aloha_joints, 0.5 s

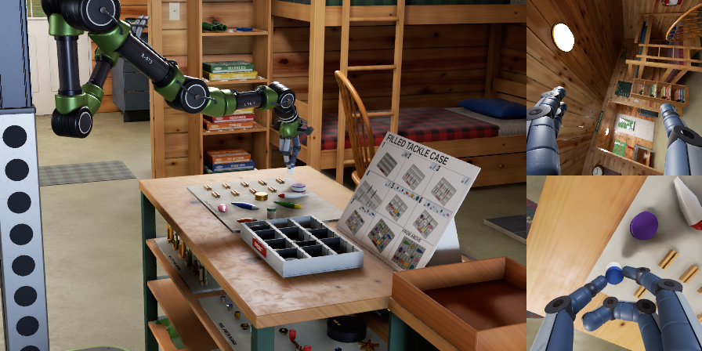R joints -17 43 47 15 -54 154, 737 -1 78, -2 -2 -100, -79 -61 3, 0, tips 0 -18 145, 12 19 147, -12 -22 97. L joints 48 -6 144 0 -70 0, 410 588 432, 64 71 29, 19 22 -96, 126, tips 0 75 145, 12 -74 147, -12 -74 147. Torso joints 685. Base. Camera -250 -2331 718, 35 90 -26, 93 -36 1
[0.845, -0.111, 2.505, 0.008, -1.222, -0.006, 1.00, 0.000, 0.075, 0.145, 0.012, -0.074, 0.147, -0.012, -0.074, 0.147, -0.292, 0.759, 0.816, 0.268, -0.950, 2.685, 0.00, 0.000, -0.018, 0.145, 0.012, 0.019, 0.147, -0.012, -0.022, 0.097, 0.685, 0.000, 0.000, 0.000]

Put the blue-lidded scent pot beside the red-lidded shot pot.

[0.845, -0.111, 2.504, 0.008, -1.222, -0.007, 1.00, 0.000, 0.075, 0.145, 0.012, -0.074, 0.147, -0.012, -0.074, 0.147, -0.142, 0.450, 1.408, 0.245, -1.228, 2.743, 0.00, 0.000, -0.015, 0.144, 0.012, 0.014, 0.146, -0.012, -0.022, 0.097, 0.685, 0.000, 0.000, 0.000]
